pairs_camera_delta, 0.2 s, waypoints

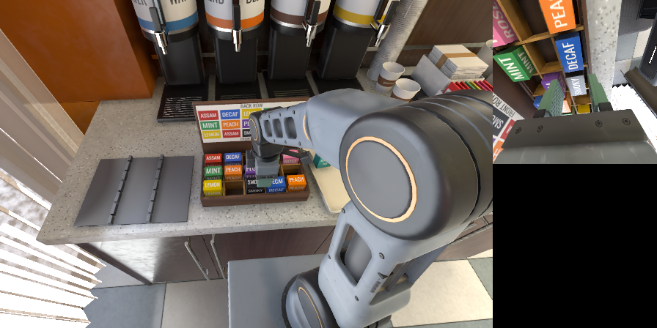R 47 31 650, 0 60 80, 5 80 -60, 43. Base. Head -4 53. Camera 645, 0 -60 -80

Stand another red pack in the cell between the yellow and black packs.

position x=+112 y=-8 z=-5 rotation rx=-0.4 ry=+2.9 rz=+3.5 | base forward=+0 left=+0 turn_left=+0.0
